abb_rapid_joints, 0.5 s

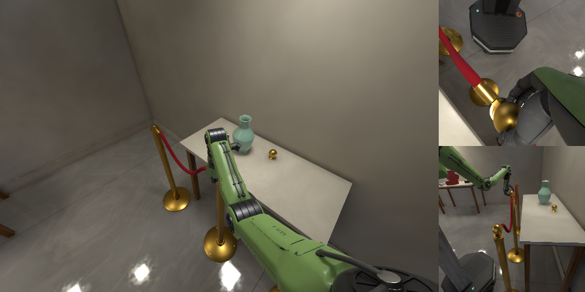R joints 40 -3 71 -111 -138, 603 -171 942, 47 -35 -81, -61 53 -58, 43, tips 14 17 124, 24 74 125, 7 76 125, -10 41 59. Torso joints 785. Base. Camera 129 -24 1547, 71 -21 -67, -28 -96 0
MoveAbsJ [40.2,-2.9,70.7,-110.7,-138.4], vmax, fine, tool0;
g_MoveTo 42.9;
Set_thumb [13.9,17.2,124.1];
Set_index [24.5,74.4,125.2];
Set_middle [6.8,75.7,125.0];
Set_ring [-9.9,40.6,59.5];
Set_torso [784.6];
Set_base [0.0,0.0,0.0];

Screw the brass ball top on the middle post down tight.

MoveAbsJ [48.7,-2.5,54.0,-102.3,-77.3], vmax, fine, tool0;
g_MoveTo 28.0;
Set_thumb [18.7,48.4,116.0];
Set_index [22.5,58.1,121.3];
Set_middle [6.0,58.6,120.0];
Set_ring [-9.9,42.4,55.9];
